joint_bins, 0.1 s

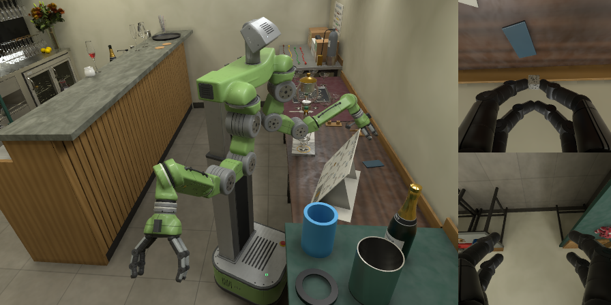R joints 89 13 74 48 51 -111 -69, 157 -815 372, 26 -66 -71, 93 38 0, 99, tips 19 -58 147, 18 58 147, -18 58 147, -18 -58 147. L joints 44 -20 71 66 47 -99 -83, 503 508 168, 59 18 -79, -30 95 0, 11, tips 18 12 147, 18 -15 146, -18 -6 146, -18 6 146. Torso joints 674. Base. Camera 592 -1113 1022, -46 71 -53, 86 50 -7

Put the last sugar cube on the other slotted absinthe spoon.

128 128 128 128 128 128 128 202 128 128 128 128 128 128 128 128 128 128 128 128 124 124 131 132 118 129 140 0 128 128 128 128 128 128 128 128 128 128 128 128 128 128 128 128
